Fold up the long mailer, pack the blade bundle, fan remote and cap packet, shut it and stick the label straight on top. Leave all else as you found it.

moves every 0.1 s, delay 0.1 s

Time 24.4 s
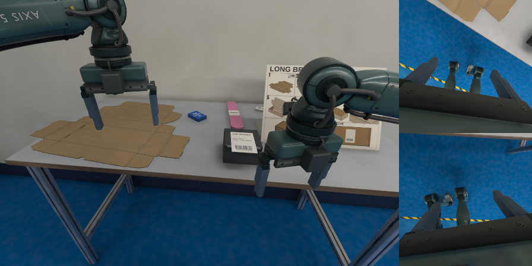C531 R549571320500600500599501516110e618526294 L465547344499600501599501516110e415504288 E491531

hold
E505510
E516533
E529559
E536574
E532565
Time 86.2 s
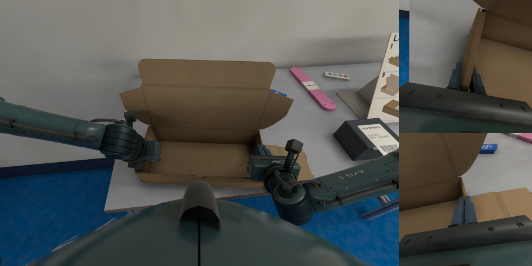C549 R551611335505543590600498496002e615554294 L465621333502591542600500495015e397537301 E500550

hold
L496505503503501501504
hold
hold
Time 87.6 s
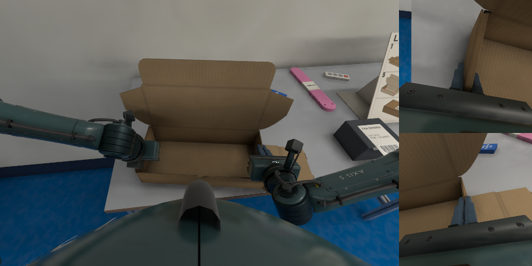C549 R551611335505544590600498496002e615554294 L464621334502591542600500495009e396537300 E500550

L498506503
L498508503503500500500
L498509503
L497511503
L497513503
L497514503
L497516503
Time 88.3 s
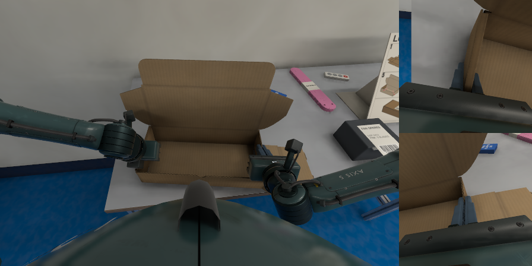C549 R551611335505543590600498496002e615554294 L464621334502591542600501495009e396537301 E500550

L497517503
L497517502
L497517502
hold
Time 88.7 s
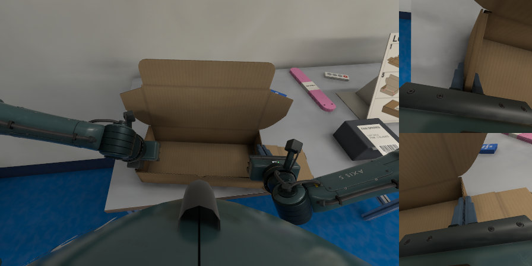C549 R551611335505543590600498496002e615555294 L464622334502590543600500495009e396537301 E500550

hold
L497517502502500500507
L496518502
hold
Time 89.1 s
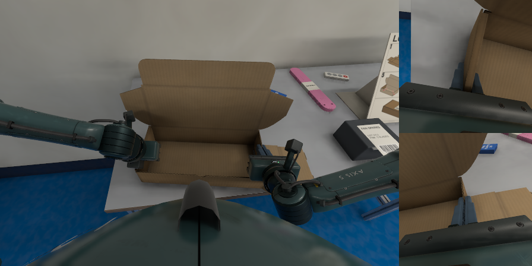C549 R551611335505543590600498496002e615554294 L464622334502591542600500494015e396537301 E500550

L495517503
L495517503
hold
hold
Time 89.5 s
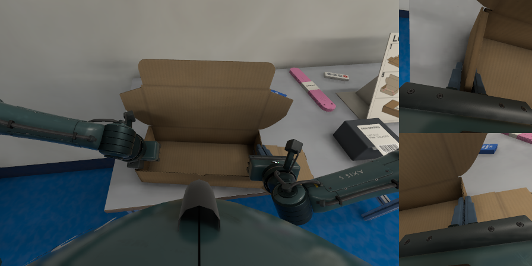C549 R551611335505543590600498496002e615555294 L464622334502591541600500494016e396537301 E500550

hold
hold
hold
L495517504504499500491
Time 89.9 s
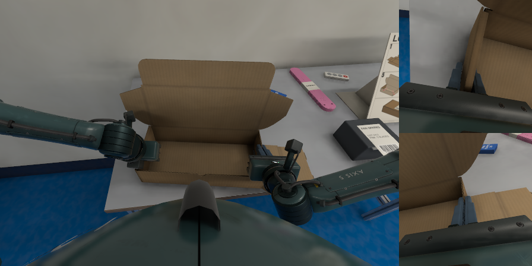C549 R551611335505543590600498496002e615555294 L464622334502591541600500494016e396537301 E500550

hold
hold
hold
hold
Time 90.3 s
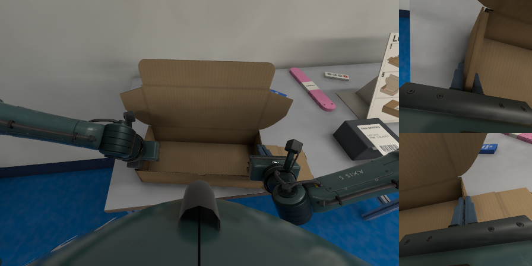C549 R551611335505543590600498496002e615555294 L464622334502591541600500495009e396537301 E500550

L496517503504500500497
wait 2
L499501502500500500500
hold
L500501503502500499504
hold
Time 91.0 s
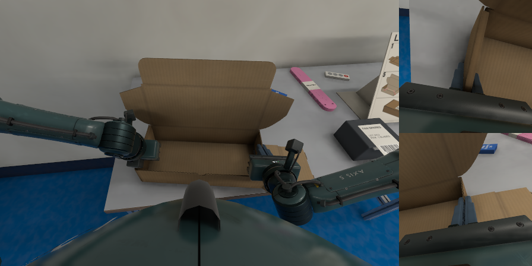C549 R551611335505543590600498496002e615554294 L464622333502592540600500494009e397537300 E500550

L500500500500500500500
hold
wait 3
L500500500500500500511
hold
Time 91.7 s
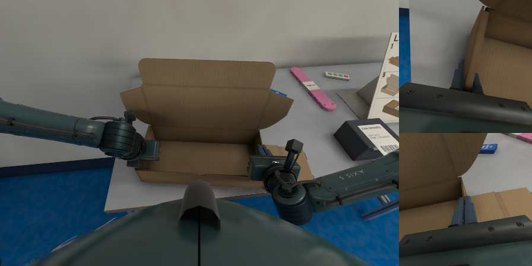C549 R551611335505543590600498496002e615554294 L464622333502592539600500494010e397537300 E500550

hold
hold
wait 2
L497510502502500503500
L495518503504500506500
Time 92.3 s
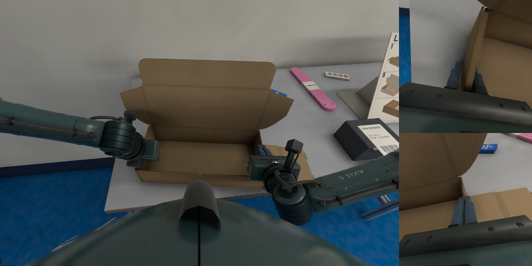C549 R551611335505543590600498496002e615554294 L464622333502592539600501494020e397537301 E500550

L494519503504499509500
L494519503504499508500
L495521502504498506500
L495524502503498505500
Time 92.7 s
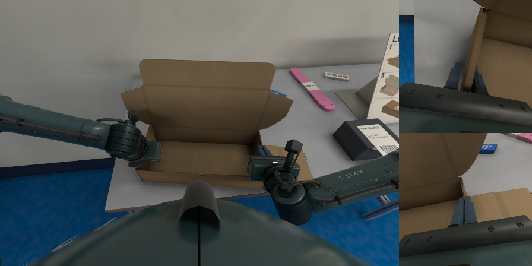C549 R551611335505543590600498496002e615555294 L463622335495590543599508493021e399538303 E500550

L496526502
L495528502
R500502502500500500500 L500502502500500500500
hold
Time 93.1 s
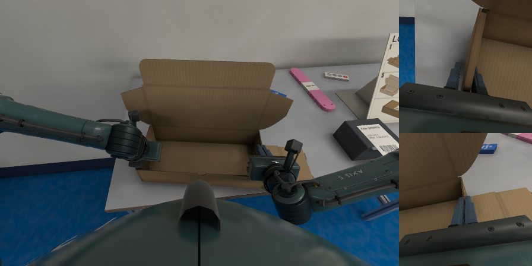C549 R551611336505543590600498496002e615555295 L463622335496590543599508492020e398537303 E500550

R500501502499500500500
hold
hold
L501499500502499498504
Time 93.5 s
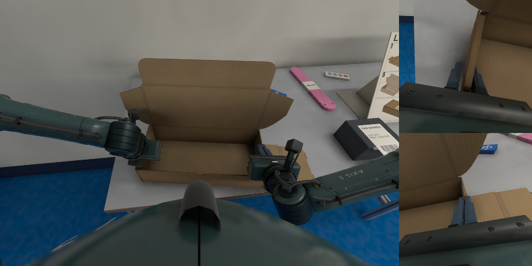C549 R551611335505543590600498496002e615554294 L463621335496591542599508492020e399537302 E500550

L502496499502498496500
L503493499503498495500
L503491499503498495500
L502494499
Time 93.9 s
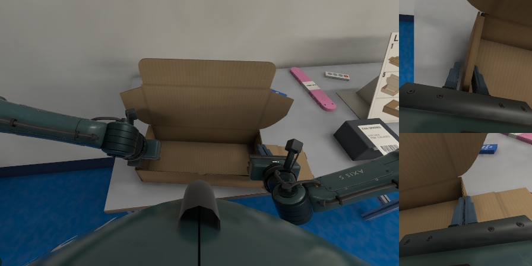C549 R551611335505543590600498496002e615554294 L464619334500590544600503495024e396537300 E500550

hold
hold
L500500500500500499500
hold
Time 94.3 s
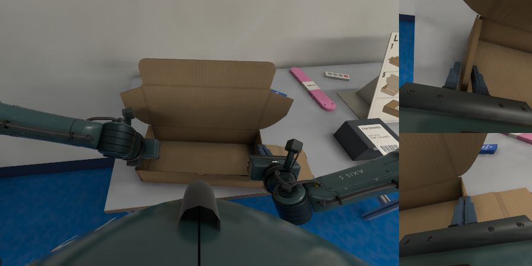C549 R551611335505543590600498496002e615554294 L465618334502589545600501495024e396537299 E500550

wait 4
L500501500
hold
hold
hold
R500502500499500500518 L500503501500500500488
R500501500498500500500 L499505502
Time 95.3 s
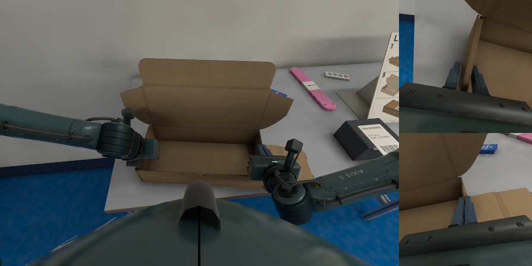C549 R551611335505543590600498496002e615554294 L465618334502589545600500495024e396538299 E500550

R501496500492500501500 L499506502499501500500
R501489499486500502500 L499506502499501500486
R501487498481501502500 L499506502e503500502
R500488497480501501500 L499507501
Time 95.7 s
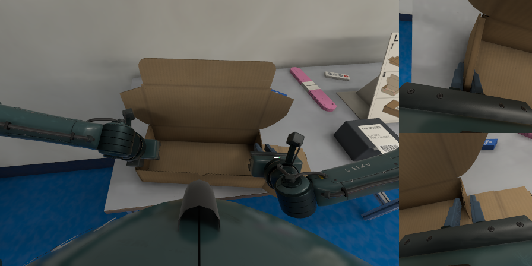C549 R551609335505555583600499495020e618548292 L464620335502590544600500494009e396538300 E500550

R501489496480500501500 L499509501
R504490494480500502480 L499511501
R508490492480500502500e512476488 L499513501
R511492490481500501500e512478487 L498514501
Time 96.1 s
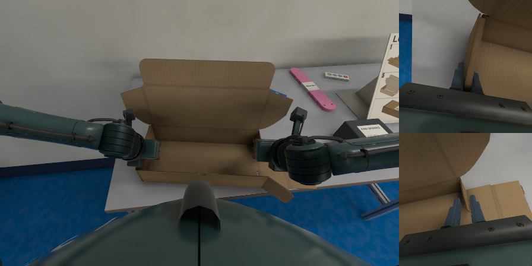C549 R552604333504577564600500495012e622538289 L464621335502590544600500494009e396538300 E500550

R515494487480500501500
R518495485480500501500
R520495483480500501500
R521495481480500500500
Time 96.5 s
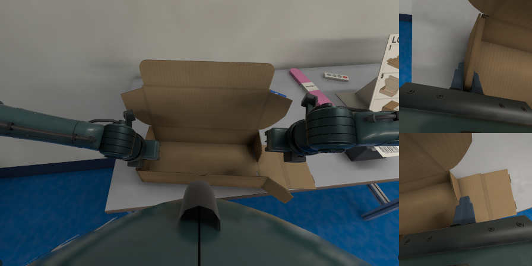C549 R559602327502591541600500495000e628533281 L464621335502590544600500494009e396538300 E500550

R520496478480500501500
R519497474480500501500
R517499470480500500500
R516502465480500500500
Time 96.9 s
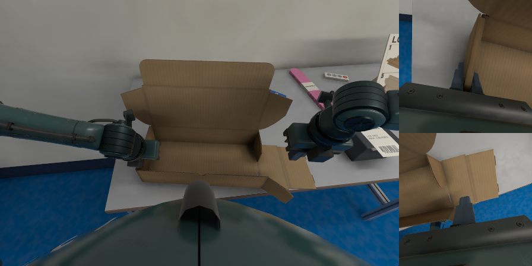C549 R567600316500599514600501494000e632532273 L464621335502590544600500494009e396538300 E500550

R514511460480500500500
R511520457481500501500
R503532460485500501500
R493539466491500500500
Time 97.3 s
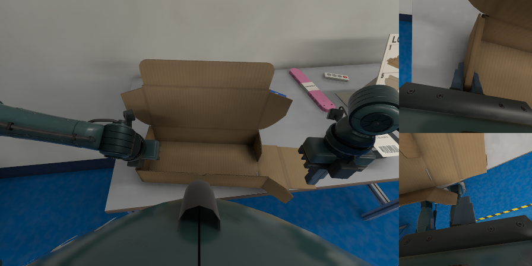C549 R572605299499599487600501494000e634535267 L464621335502590544600500494009e396538300 E500550

R479540474e492509523
R469534483501500500500
R472522503509501500500
R482512522515501500500
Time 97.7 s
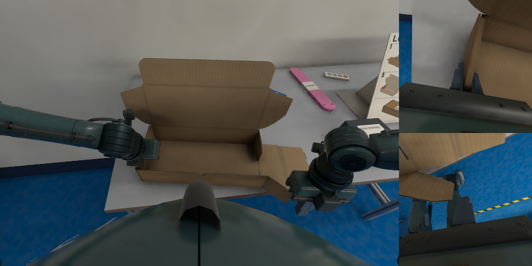C549 R563620289499599485600500495000e630539278 L464620335502590544600500494009e396538300 E500550

R496505538517500499500
R506503545516500499500
R507502547511500500500
R501501547506500500500e493495513
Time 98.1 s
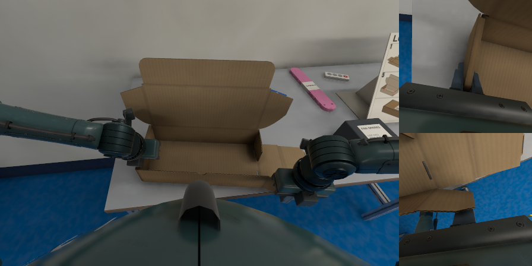C549 R563622304501600508600500494000e628540280 L464620335502590544600500494009e396538300 E500550

R487500542499500500500e482495529
R475500535494500500500e472497539
R464501523490500501500e466501541
R459500512488500501500
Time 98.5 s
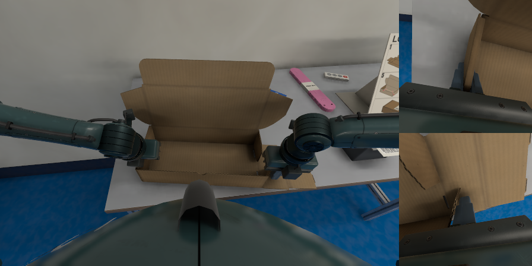C549 R556622320500600505600500494000e618538294 L464620335502590544600500494009e396538300 E500550

R462500497489500500500
R468500486492500500500
R475501480495500500500
R480501479496500501500
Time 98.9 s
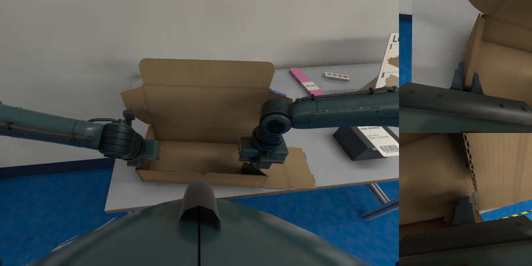C549 R542622318500600491600500494000e608541303 L464621335502590544600500494009e396538300 E500550

R488500487
R495500495
hold
R499498502500500500500
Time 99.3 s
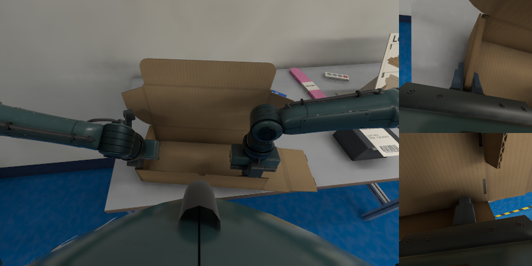C549 R538622313499599489600500494000e606541304 L464621335503590544600500493009e395538300 E500550

R503483516505500500500
R509466529509500500500e510477495
R517455528508500499500e516470488
R524454519
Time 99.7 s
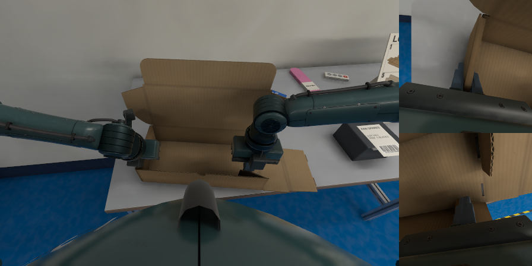C549 R540613320499600497600501494000e610534302 L464621335503590544600500493009e396538300 E500550

R537464512
R549478508500500500500
R556490506
R557497505
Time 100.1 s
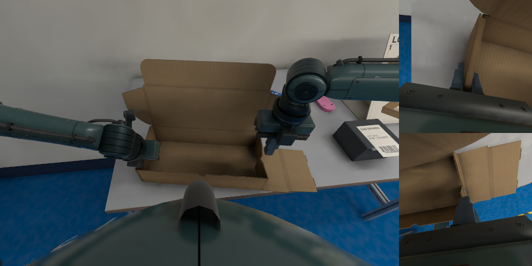C549 R557600324499600499600501494000e623530288 L464621335503590544600500493009e396538300 E500550

R558501505500500499500
R557504505
R556511505
R552520504
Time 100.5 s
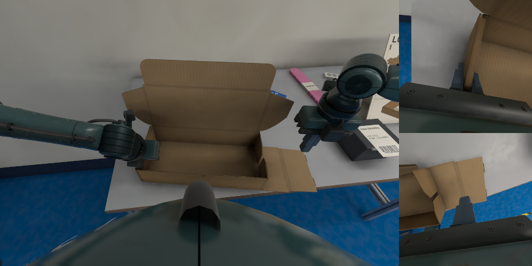C549 R581600325499600499600501494000e633533271 L464621335503590544600500493009e396538300 E500550

R538535503
R523544502500500500500e502507495 Le502507502
R510533501
R503513502 L498514500
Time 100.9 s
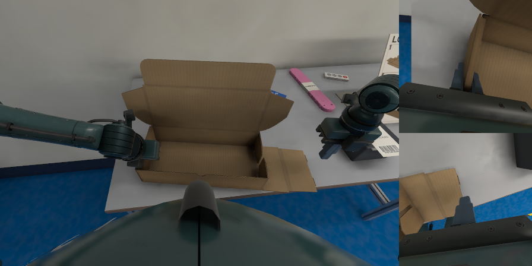C549 R595614325499600499600501494000e634536267 L464620335503590544600500493009e396538300 E500550

hold
hold
hold
hold
R498500500
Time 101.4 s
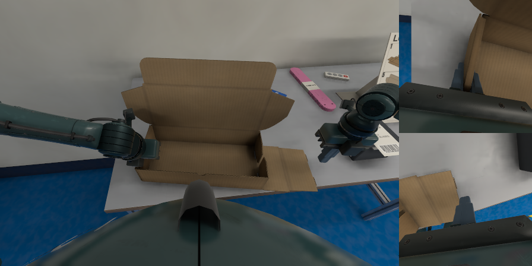C549 R595615326499600499600500494000e634535267 L464620335503590544600500493009e396537300 E500550

hold
hold
hold
R498515496501501500500
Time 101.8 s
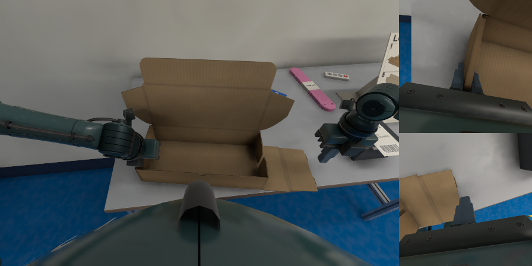C549 R595615325500600499600500494000e634535267 L464620335503590544600500493009e396537300 E500550

R497529491501502499500
R498530492
R498520499
R496510502
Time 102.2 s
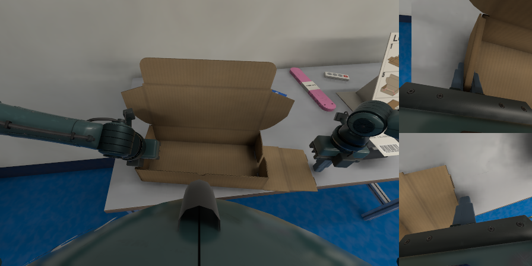C549 R594625322501600500600499492000e634538268 L464620335503590544600500493009e396537300 E500550

R492504502
R488504502
R486504502
R491501501
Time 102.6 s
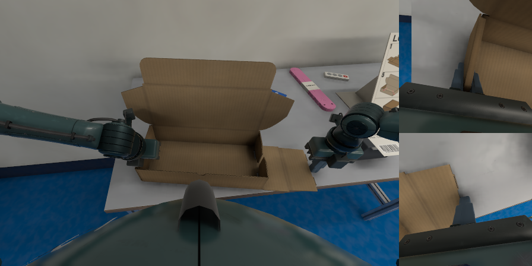C549 R592625323502600500600498492000e633538270 L464620335503590545600500493009e396538300 E500550

R490497501
R489485501
R485472502
R478467502
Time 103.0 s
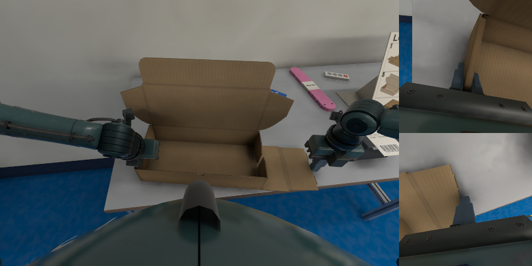C549 R590619323503600500600497492000e633537269 L464620335502589545600501493009e395537300 E500550

R473470502500499504540e497490504
R474478502500499510540
R478487502501499517540
R484493502501500520540
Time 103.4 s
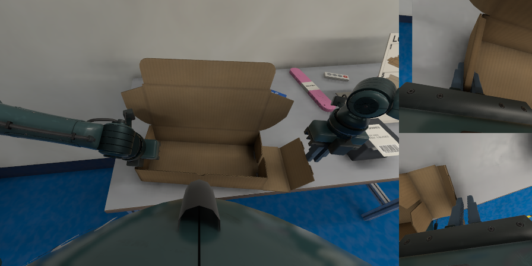C549 R582609323491600501599509493020e634535268 L464620335503589545600501493009e396538300 E500550

R488492502501500519540
R486492502501500519540
R482494502502500519538
R479496503502500520500
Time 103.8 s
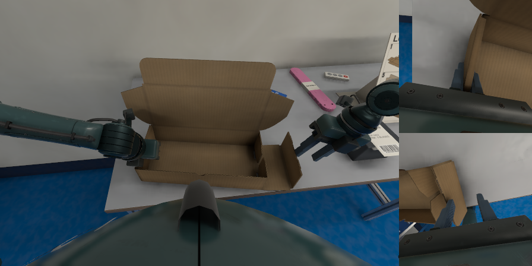C549 R576606324465594503593535493056e636536262 L464620335502589545600501493009e396538300 E500550

R477498503501500519500
R476501503501500516500
R475504503501500511500
R474505503500499507500
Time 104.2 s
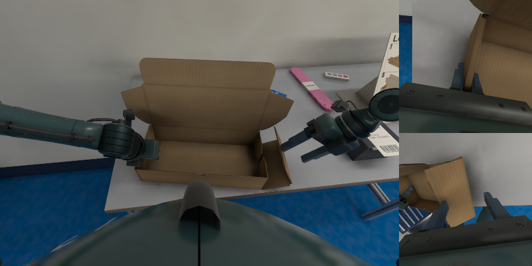C549 R567606325445583505583555494076e636538262 L464620335502589545600501493009e396538300 E500550

R474504503
R475503502499500498500e494497520
R477502502499500493479
R481501502499500490500
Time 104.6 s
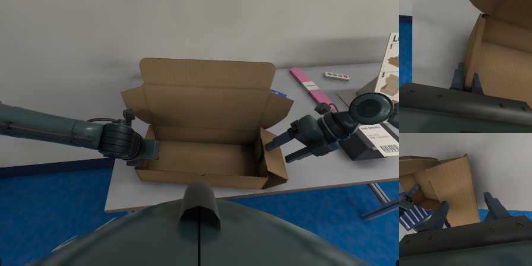C549 R557607325446584504584554494070e633537270 L464620335502589545600501493009e396538300 E500550

R485502501499500488500
R486502501498500485500
R486502501498500482500
R486505501498500481500
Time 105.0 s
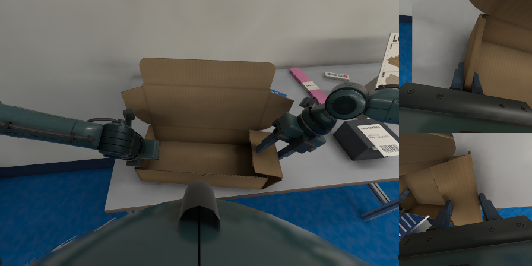C549 R551607326464593503593536493055e627534281 L464620335502589545600501493009e396538300 E500550

R487509501499500482500
R489513502499500484500
R491514502499500485500
R495514502498500485500e472494528
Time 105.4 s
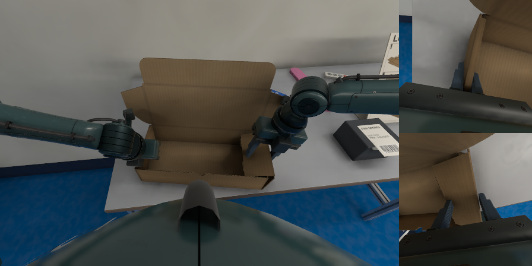C549 R546611326487599502599513492055e617531295 L464620335502589545600501493009e396538300 E500550

R499513501500500486468
R504513502508500490500
R508513503516500495500
R509513504520500498500
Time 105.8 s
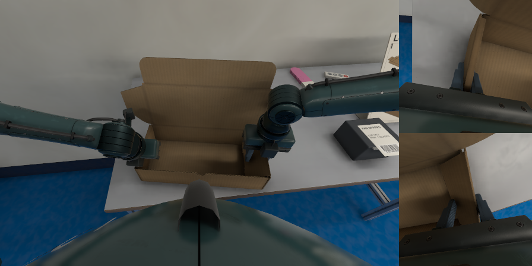C549 R547615327502599512600499493032e612530300 L464620335502589545600501493009e396537300 E500550

R509512505521500499500
R507512506520500499500
R506513506518501499485
R506509504511501499500
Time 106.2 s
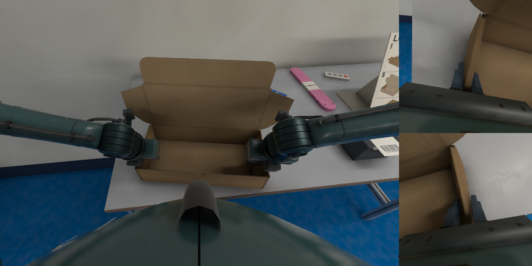C549 R549618328502591540600501493019e615535298 L464620335503589545600500494009e396537300 E500550

R507506502
R506505502500500499500
R506506502
R506508502e500500500
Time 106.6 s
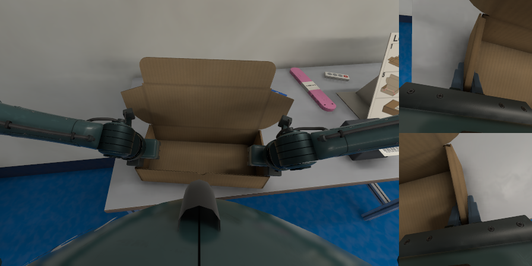C549 R550619328502590544600501494011e616537297 L464620336503589545600500494009e396538300 E500550

R506510502500501499497
R506512502
R506514502
R506515501498501499500
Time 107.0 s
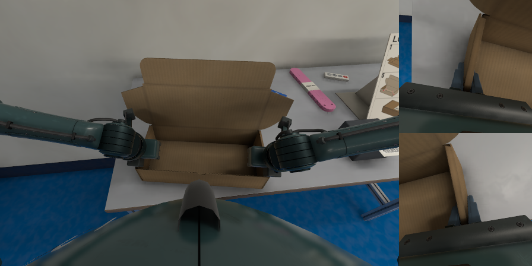C549 R550620329503589545600500493011e615537298 L465620336503589545600500494009e396538300 E500550

R506516501
R506516501
R506517501
R507519501
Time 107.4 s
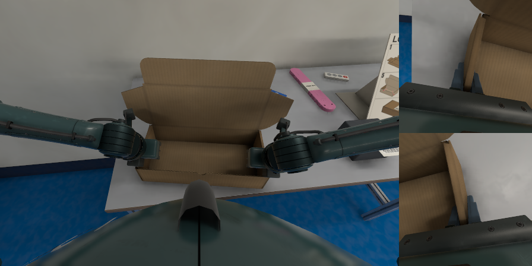C549 R551621329504589545600499493010e615538298 L465620336503589545600500494009e396538301 E500550

R507519501
R507518502
hold
R506517502
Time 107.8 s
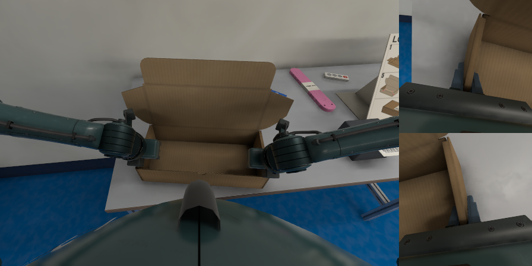C549 R551622328504590544600499493010e615538299 L465620336503589545600500494009e396538301 E500550

hold
R506516502
R505513502 L499510500
R503508502 L500507500
R502504502501500500500 L500503500500500500500
R500501504 L500500501
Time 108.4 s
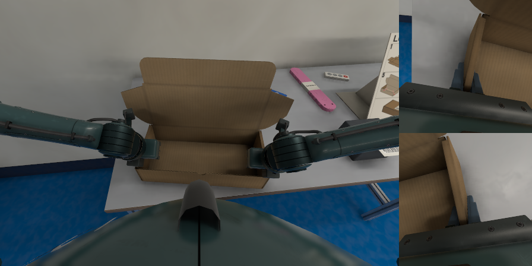C549 R550622328504590543600499493010e614538298 L464620335503589545600500494009e396538300 E500550

R499500514 L500499510
R499500526501499500500e494493506 L500499521500499500500
R500500532 L501500527
R500500532 L501500527500499500500
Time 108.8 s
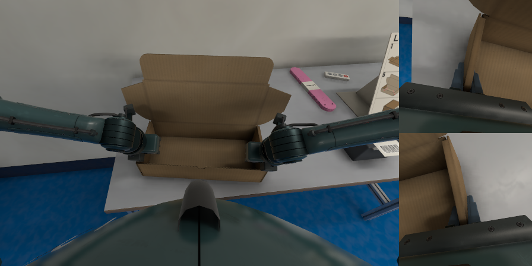C549 R550622336504590543600498495010e612536299 L464620342502589545600500495009e397537301 E500550

R499500531501500500500 L500500526500499500500
R499500529502499500500 L500500524500499500500
R499500519 L501501515
L501501505
